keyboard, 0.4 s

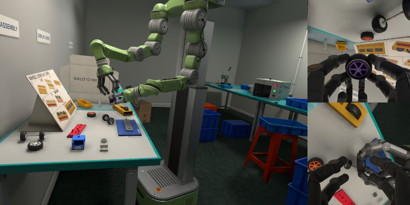R -230 199 1071, 35 93 -12, 87 -37 -31, 40, tips 19 -28 147, 18 28 146, -18 28 146, -18 -28 147. L -205 244 1052, -85 41 34, -36 2 -93, 30, tips 19 23 145, 18 -23 145, -18 -22 145, -18 22 145. Base. Camera 1159, 2 22 98, 100 -9 0

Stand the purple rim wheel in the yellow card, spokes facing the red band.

R> d13 f25 s7 e1 L> r1 w5 j2 x15
